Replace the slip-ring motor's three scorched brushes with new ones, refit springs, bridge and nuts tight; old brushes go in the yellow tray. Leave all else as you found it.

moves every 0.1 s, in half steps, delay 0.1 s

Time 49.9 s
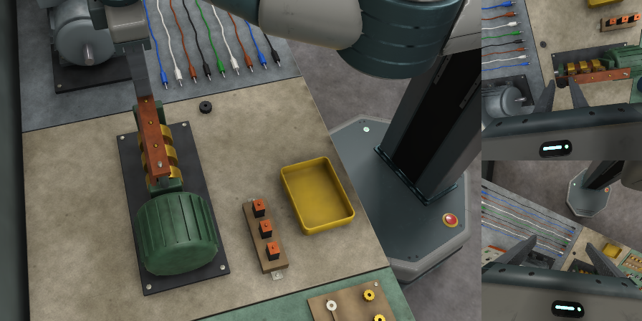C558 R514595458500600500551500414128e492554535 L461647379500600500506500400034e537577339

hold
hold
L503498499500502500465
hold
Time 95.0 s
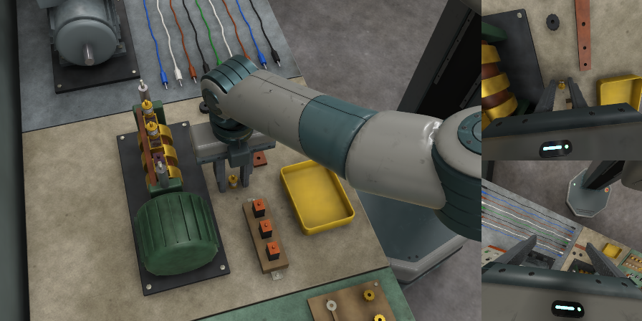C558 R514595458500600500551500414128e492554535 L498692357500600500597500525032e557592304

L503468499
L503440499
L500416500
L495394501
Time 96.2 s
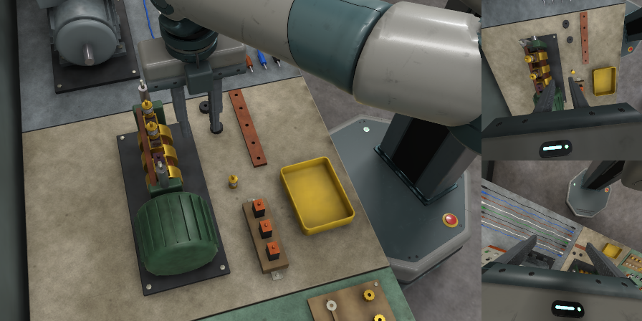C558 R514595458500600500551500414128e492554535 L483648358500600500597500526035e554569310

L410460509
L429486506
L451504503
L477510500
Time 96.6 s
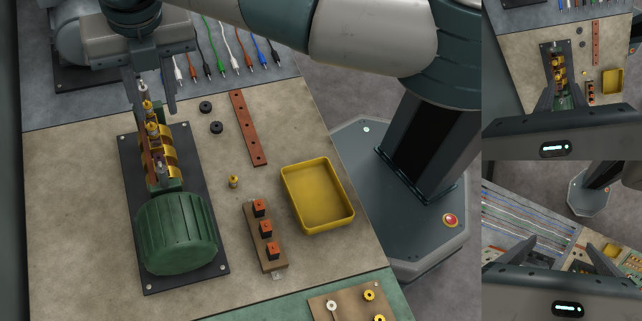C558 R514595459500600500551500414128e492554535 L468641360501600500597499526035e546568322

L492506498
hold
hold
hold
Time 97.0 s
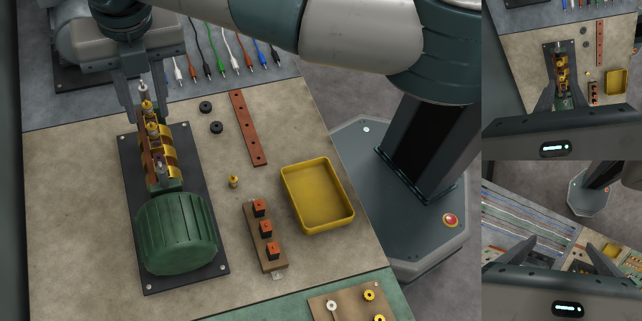C558 R514595458500600500551500414128e492554535 L466643359500600500597500525035e544569325

L502508501
L502520501500500500497
L504538500
L504548500
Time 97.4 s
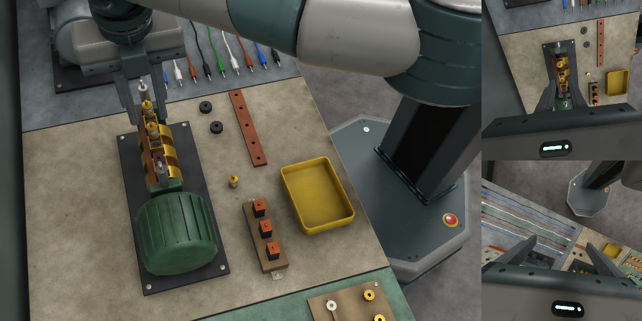C558 R514595459500600500551500414128e492554535 L466646360500600500597500525032e544571325

L504550500
L503544499
L503530499
L503520499
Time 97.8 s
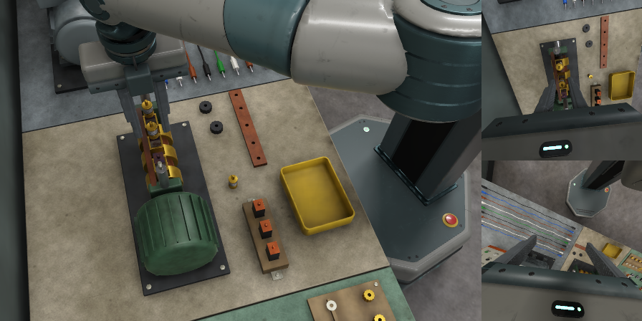C558 R514595458500600500551500414128e492554535 L466654360501600500597499525032e543575325

hold
hold
hold
L504498500499500502492
hold
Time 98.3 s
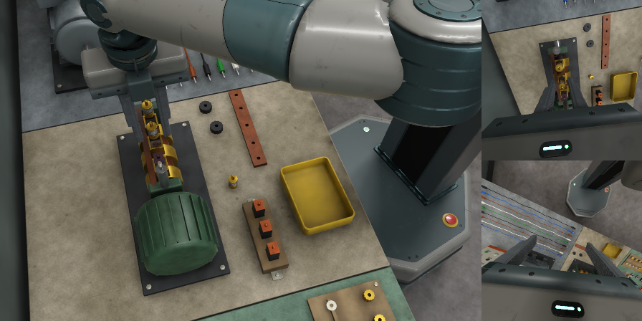C558 R514595458500600500551500414128e492554535 L466656360500600500597500525032e543577325

hold
hold
L504498498500500500476
hold
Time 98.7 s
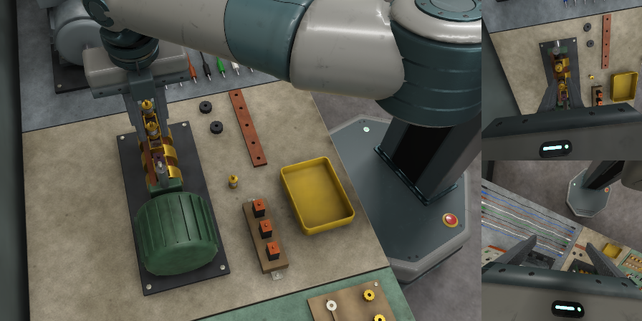C558 R514595458500600500551500414128e492554535 L466656360500600500597500525024e543576324

hold
L503498499
hold
hold
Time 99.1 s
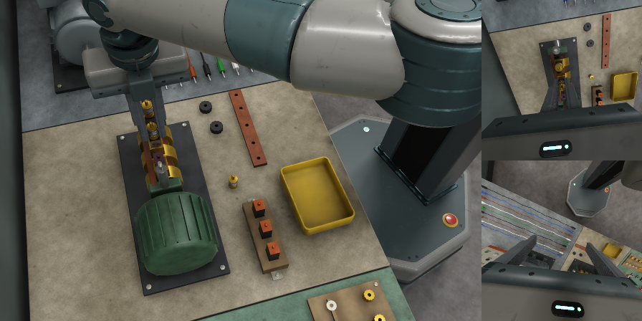C558 R514595458500600500551500414128e492554535 L466656360500600500597500525016e543576324

L504482500
L507468500
L521458504
L541462509
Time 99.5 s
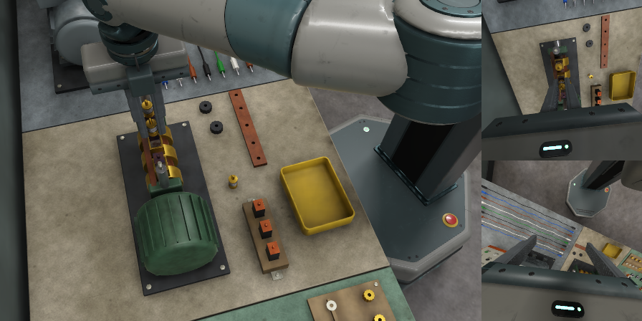C558 R514595458500600500551500414128e492554535 L466652360500600500597500526016e543575324

L571482518e526474462
L596506523e537480447
L608542526
L605570524
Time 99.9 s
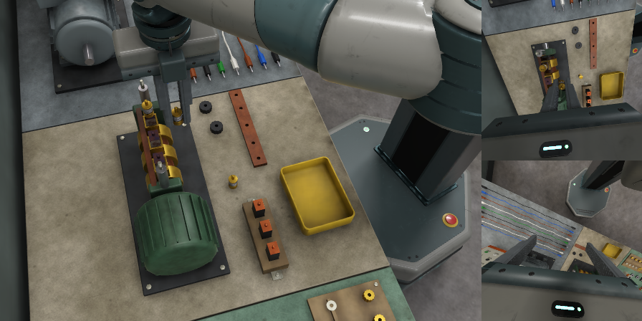C558 R514595458500600500551500414128e492554535 L478651363499600499597501525016e548570318

L586594520
L565612516
L545622511
L531620507
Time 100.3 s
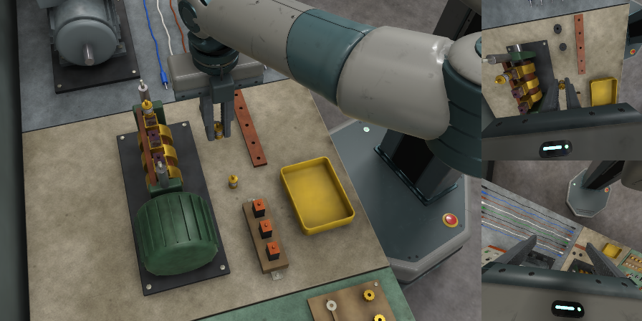C558 R514595458500600500551500414128e492554535 L492668366500600499597500525016e552576310

L519596504
L511568502
L504536500
L503516499
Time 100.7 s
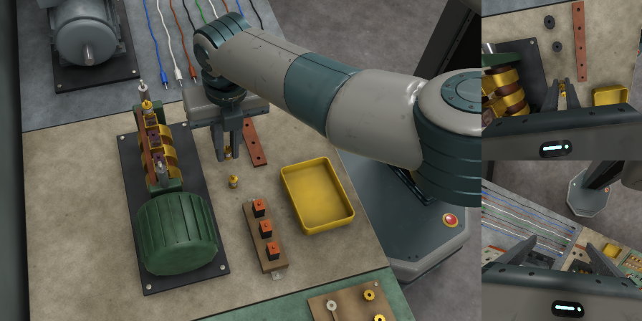C558 R514595458500600500551500414128e492554535 L495685367500600500597500526016e551588310

hold
hold
hold
L503506499
L503516499
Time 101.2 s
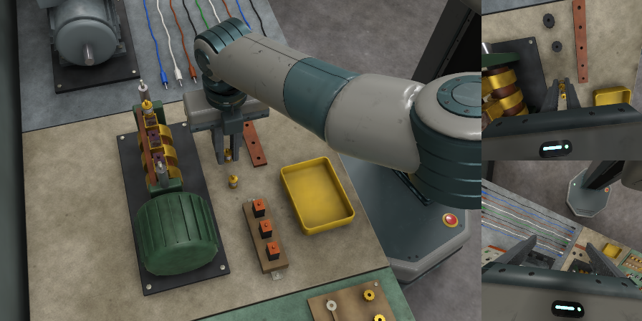C558 R514595458500600500551500414128e492554535 L495685367500600500597500526016e551588310

L503526499e496516507
L503530499e496518507
L502526501e496516507
L502518501
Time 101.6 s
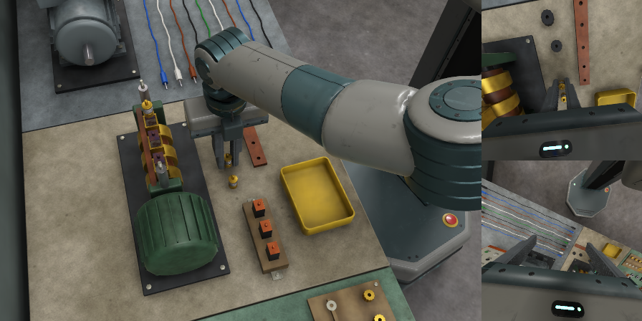C558 R514595458500600500551500414128e492554535 L495691367500600500597500525016e551591311

hold
hold
hold
L503500499500500500516
hold
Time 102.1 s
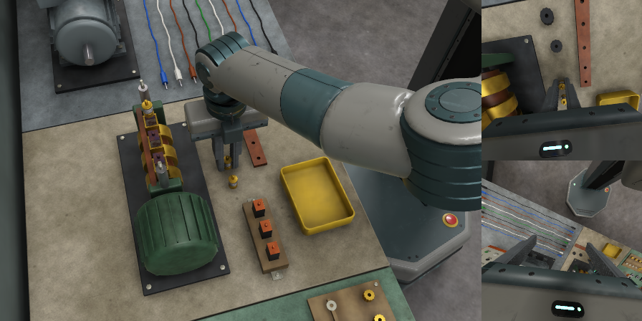C558 R514595459500600500551500414128e492554535 L495692367500600500597500525020e551592311

hold
hold
L503490499
L503478499
L503454499
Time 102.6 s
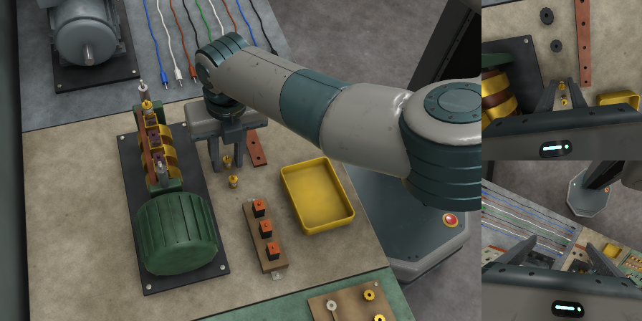C558 R514595458500600500551500414128e492554535 L495691367500600500597500525032e551591311

L503428499
L497404501
L492388502
L481382500500500500503
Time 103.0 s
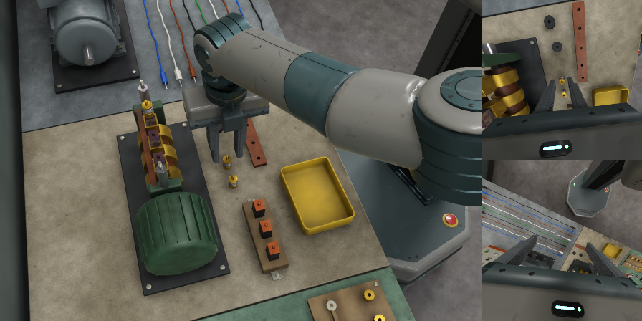C558 R514595458500600500551500414128e492554535 L494679367500600500597500526032e552582310

L470380503
L457384505e487438529
L447390506
L433398506
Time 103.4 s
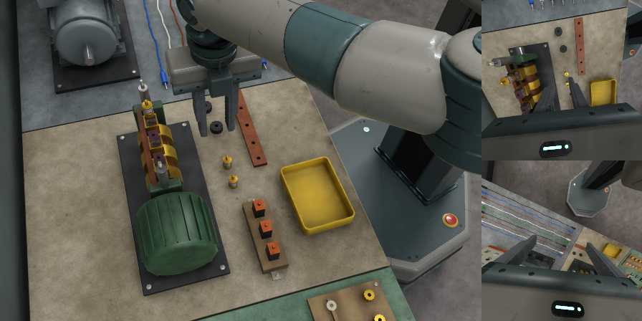C558 R514595458500600500551500414128e492554535 L490661368500600500597500526035e551574312

L423410507
L413426508
L409450508500500500500
L419474507
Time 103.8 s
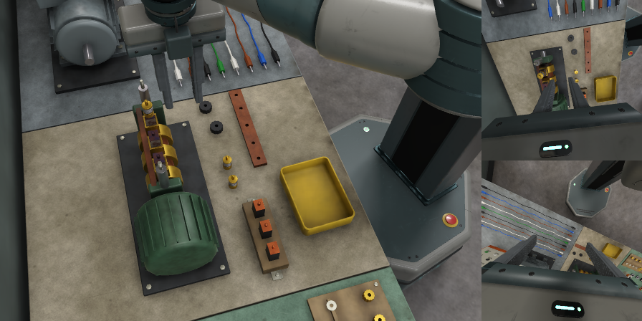C558 R514595459500600500551500414128e492554535 L476644369500600500597500525035e546567321

L440498506
L466510503
hold
L497502498
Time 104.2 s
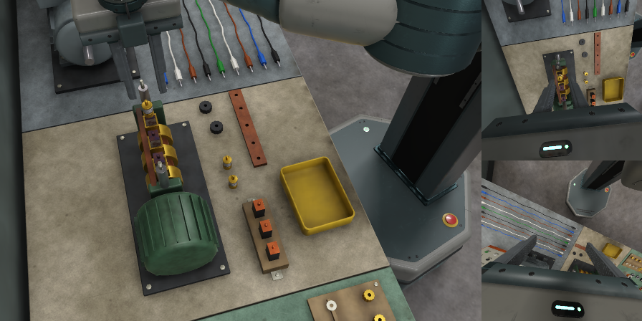C558 R514595459500600500551500414128e492554535 L464642370501600500597499525035e540569332

hold
hold
hold
L503508499
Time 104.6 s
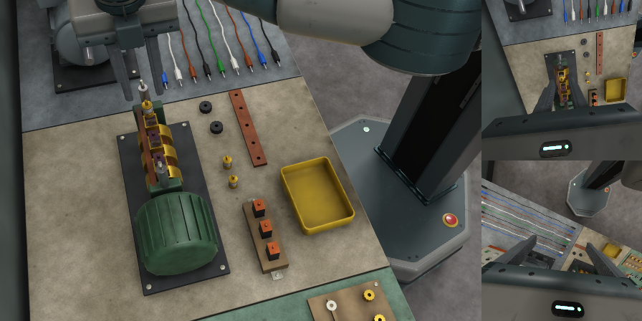C558 R514595458500600500551500414128e492554535 L463643370500600500597500525035e540569333

L503520499500500500497
L503538499
L502548501
L503550499
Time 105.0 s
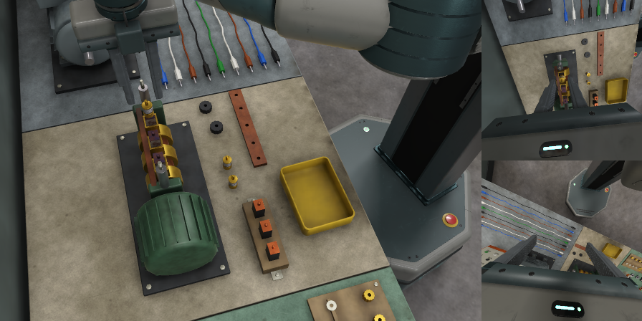C558 R514595459500600500551500414128e492554535 L463646370500600500597500525032e540571333

L503544499
L504530500
L504518500
L503508499
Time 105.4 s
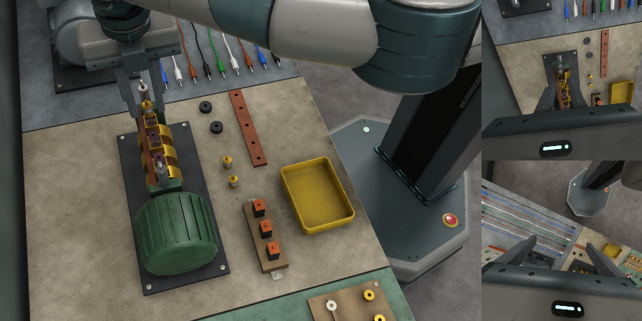C558 R514595458500600500551500414128e492554535 L463655370501600500597500525032e539577333

L503502499
hold
L503498499500500500492
hold
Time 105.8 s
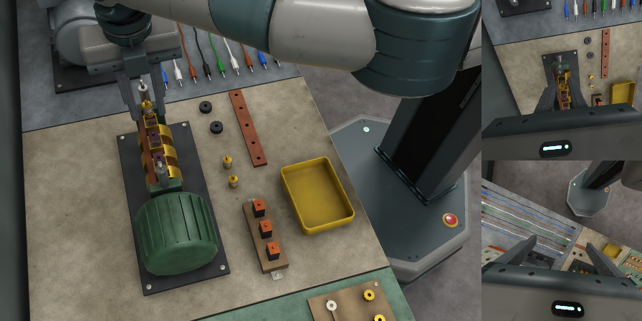C558 R514595458500600500551500414128e492554535 L463656370500600500597500525032e539577333

hold
hold
L503498499499500502476
hold
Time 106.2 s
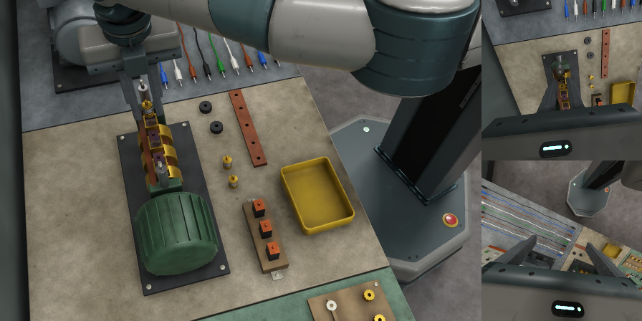C558 R514595458500600500551500414128e492554535 L463656370501600500597499525024e539577333

hold
hold
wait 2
L504482500
L509468501
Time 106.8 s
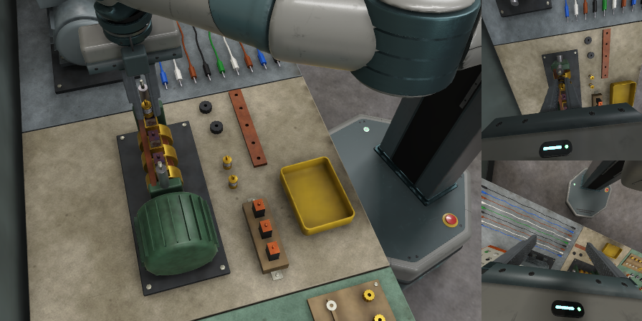C558 R514595458500600500551500414128e492554535 L463656370500600499597500525016e539576333

L523458505
L541462509
L572482516
L597506521e532482444
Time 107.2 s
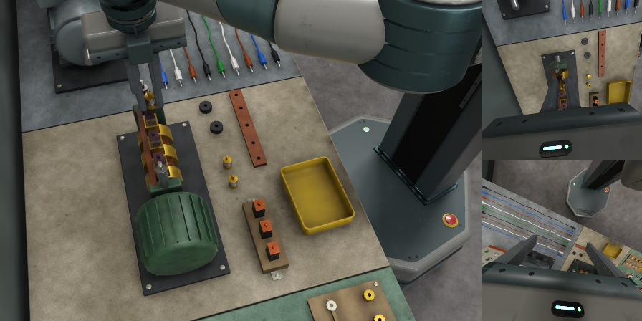C558 R514595459500600500551500414128e492554535 L467650371499600499597501525016e542571328

L608542526e528502447
L604570526e523518455
L587596522502500497500
L567612517
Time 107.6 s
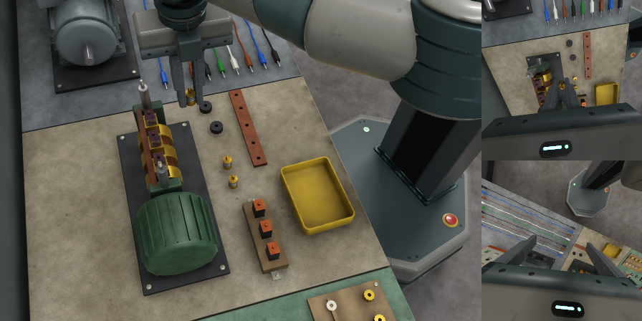C558 R514595458500600500551500414128e492554535 L484657376499600499597501525016e546573320

L548622510
L529618506
L517596503
L509570501
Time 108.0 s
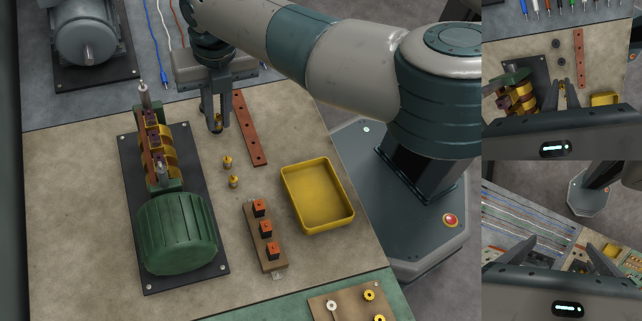C558 R514595458500600500551500414128e492554535 L492678378501600499597499525016e546585319

L504538500
hold
hold
hold
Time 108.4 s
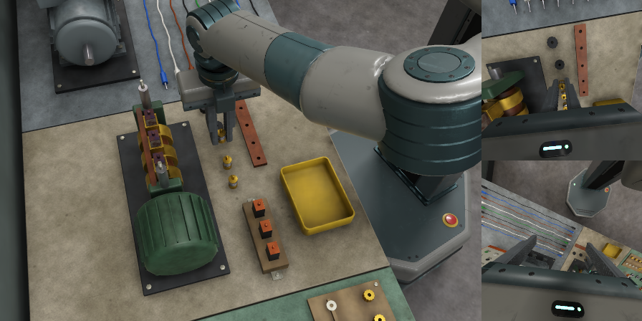C558 R514595458500600500551500414128e492554535 L492685378501600500597500525016e546588319

L503506499
L503514499
L503526499
L503530499
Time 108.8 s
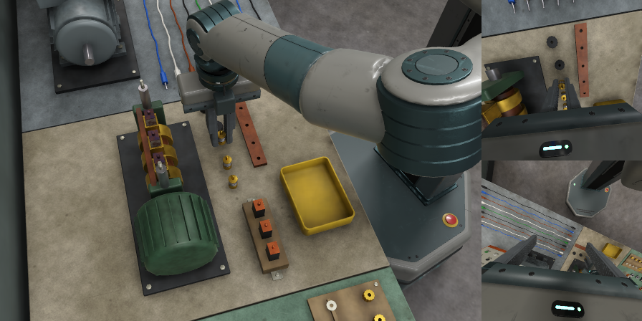C558 R514595458500600500551500414128e492554535 L492688378501600499597500525016e546590319

L503526499
L503516499
hold
hold
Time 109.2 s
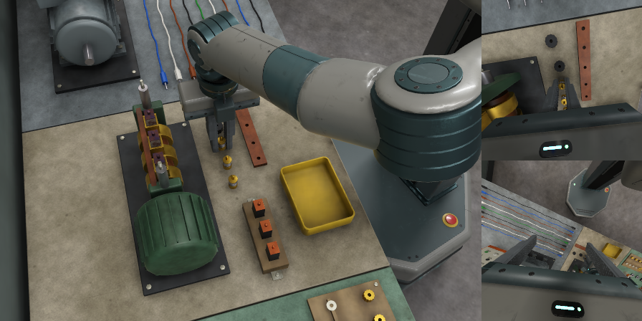C558 R514595458500600500551500414128e492554535 L492692378501600499597500525016e545592320

hold
hold
L503500499500500500516
hold
hold
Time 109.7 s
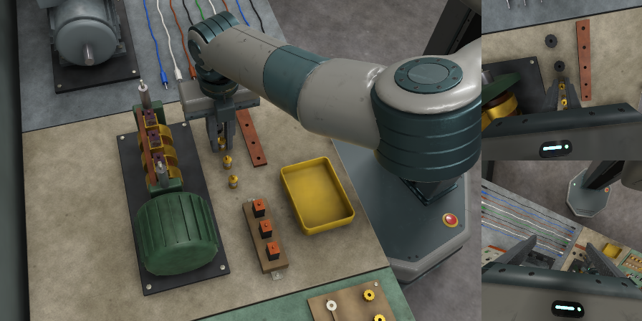C558 R514595458500600500551500414128e492554535 L492692378501600499597500525032e545592320

hold
L502494501
L502480501
L503460499
Re498502499 L501430498e503454495
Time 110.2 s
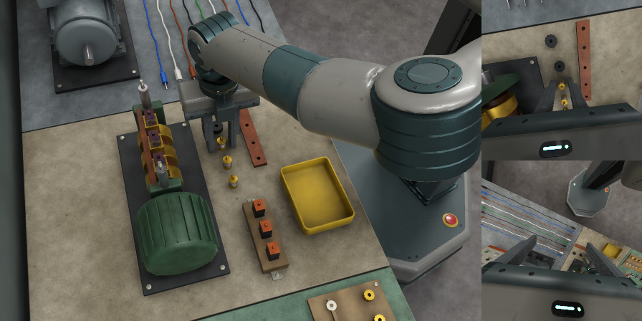C558 R514595458500600500551500414128e492554535 L492691378501600499597500525032e545592320

L497402498e503436495
L487382494
L476374493500500500503
L458374488
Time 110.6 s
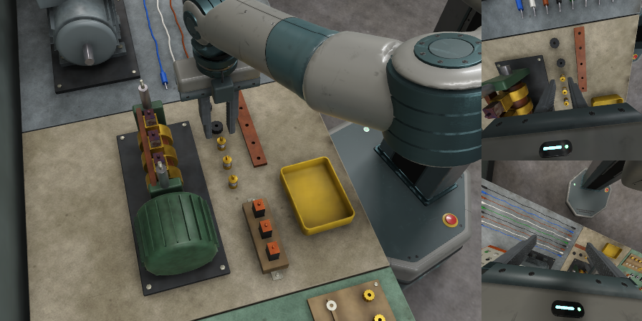C558 R514595458500600500551500414128e492554535 L491676378500600499597500525032e546582318

L442380484
L424392479
L412408475
L408436474
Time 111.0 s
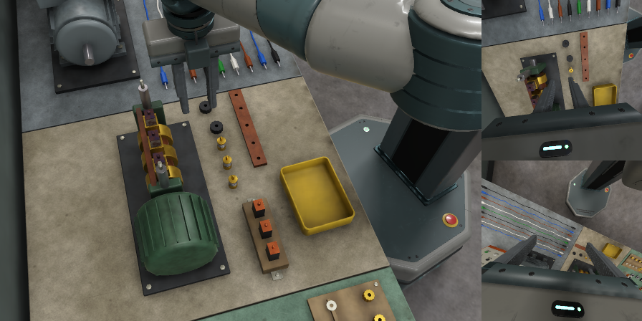C558 R514595458500600500551500414128e492554535 L479653374501600500597500525035e544570323

L414464476
L436494482
L459514487
L481518493
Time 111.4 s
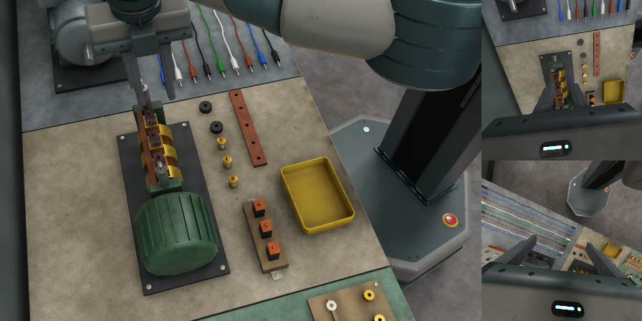C558 R514595459500600500551500414128e492554535 L466647371501600500597499525035e541571331

hold
L501502498
hold
hold
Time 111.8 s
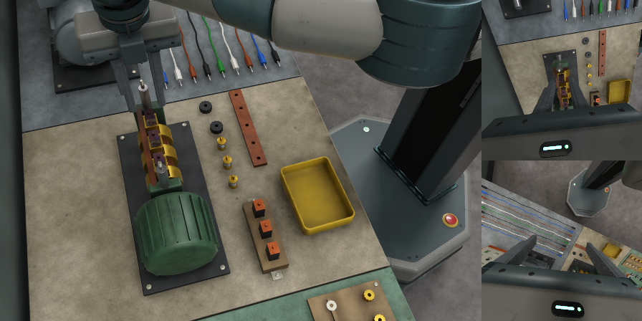C558 R514595458500600500551500414128e492554535 L463650370501600500597500525035e539573333

hold
hold
L503512499502500501497
L503526499
L504542500
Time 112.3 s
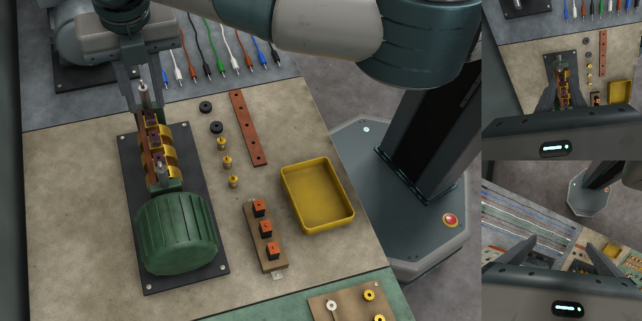C558 R514595459500600500551500414128e492554535 L463651370500600500597500525032e539574333

L504546500
L503538499
L503524499
L503510499
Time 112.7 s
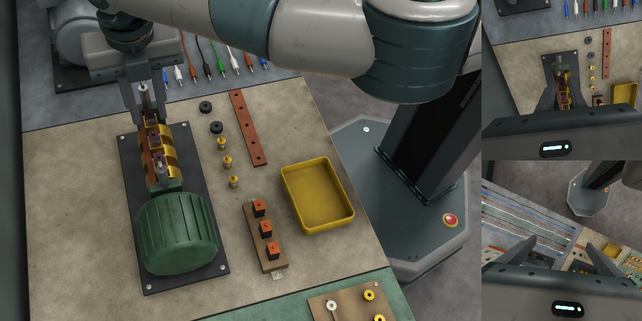C558 R514595458500600500551500414128e492554535 L463659370500600500597500525032e539578332

hold
hold
L503498499500500500491
hold
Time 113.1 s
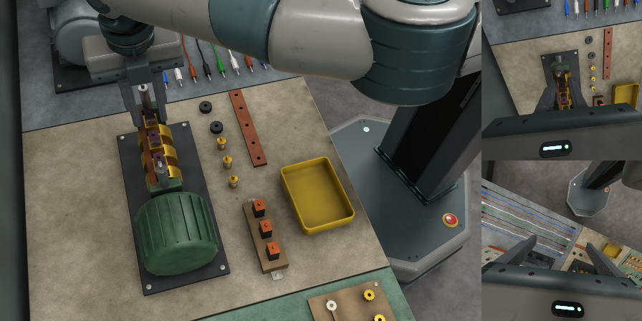C558 R514595458500600500551500414128e492554535 L463660370500600500597500525022e539579332

hold
hold
L504498500500500500477
hold
hold
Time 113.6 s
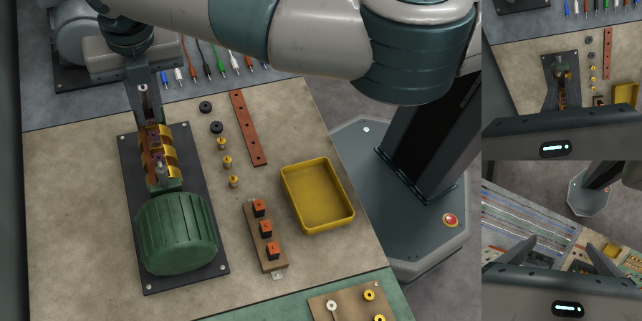C558 R514595458500600500551500414128e492554535 L463660370500600500597500525015e539579333

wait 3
L503482499
L503466499
L504444500
L507434500
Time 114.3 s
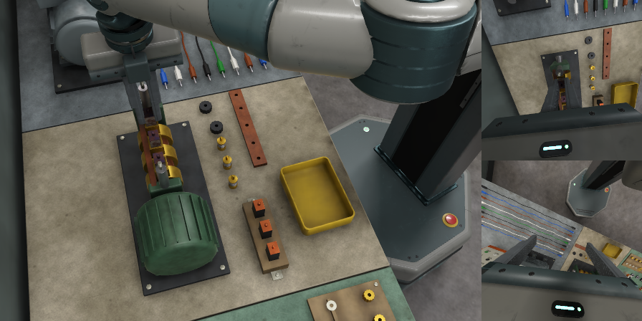C558 R514595458500600500551500414128e492554535 L463657370500600500597500525015e539578333

L515428498
L532432494
L566452488
L596472484500500500500
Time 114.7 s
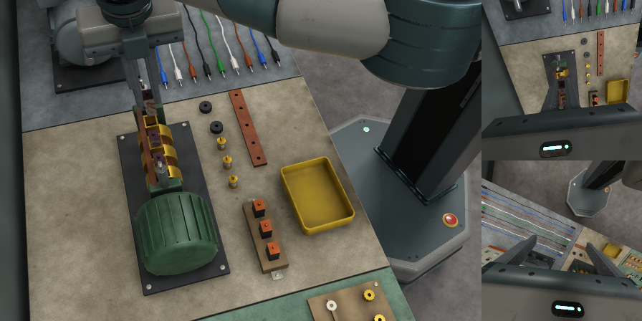C558 R514595459500600500551500414128e492554535 L465646370500600500597500525015e541571330

L622490480
L633496478
L639502479e566480414
L639506479e568482419
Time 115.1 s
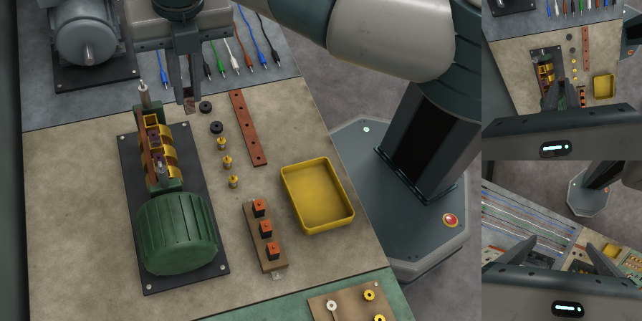C558 R514595458500600500551500414128e492554535 L483643367499600499597501525015e551565315

L639510479
L639516479
L636526480
L630540478
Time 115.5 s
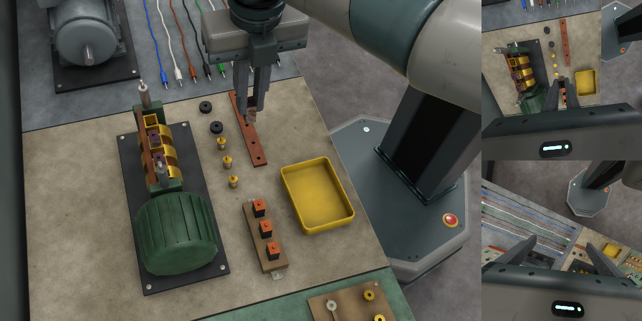C558 R514595459500600500551500414128e492554536 L507644363499600500597501525015e563562301

L614566482
L591590485e532546463
L562610491
L538614495
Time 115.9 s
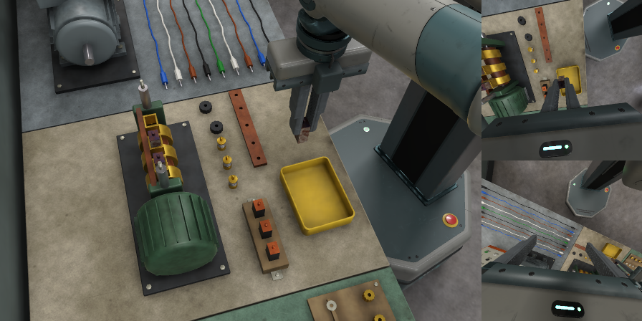C558 R514595458500600500551500414128e492554536 L527655360500600500597500525015e572567291

L520596498
L510570499
L504538500
L504516500
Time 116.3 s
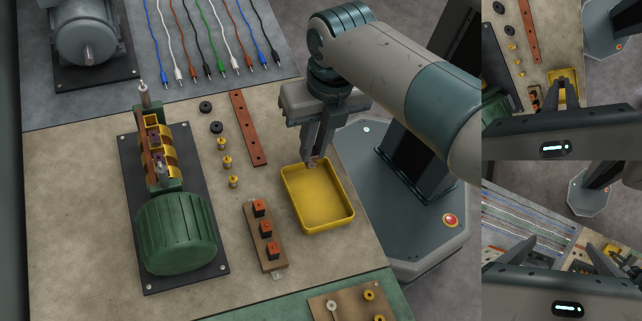C558 R514595458500600500551500414128e492554536 L531672359501600500597499525015e572578290

hold
hold
hold
L501510498
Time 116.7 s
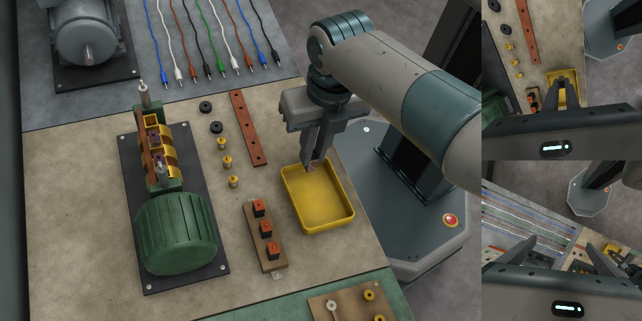C558 R514595458500600500551500414128e492554536 L532675360500600500597500525015e572580290

L502522497
L502538497
L504544498
L503540499
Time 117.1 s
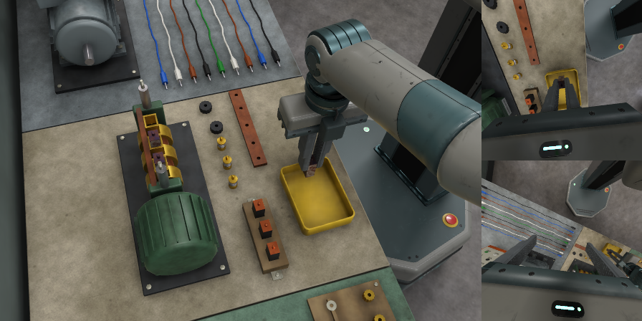C558 R514595458500600500551500414128e492554536 L531680359500600500597500525015e571584290

L503526499
L502512501
hold
hold
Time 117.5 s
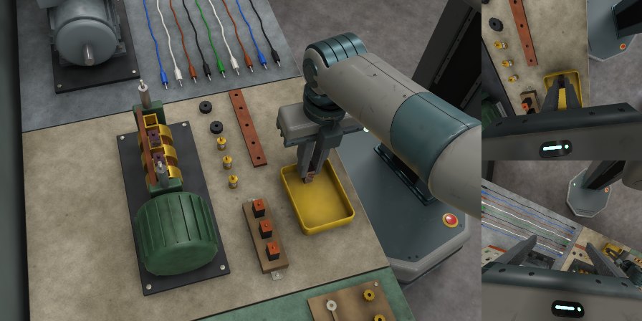C558 R514595458500600500551500414128e492554536 L531684359500600500597500525015e571586290

hold
L503502499500500500517
hold
L503500499
hold
